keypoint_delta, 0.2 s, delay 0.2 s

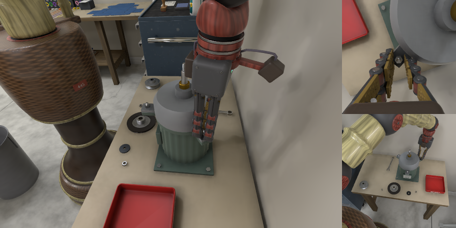R 58 291 283, -3 100 8, 41 -6 91, 20. Camera 1191, -4 66 75, 100 6 0

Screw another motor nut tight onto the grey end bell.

R500494496535501500467499499
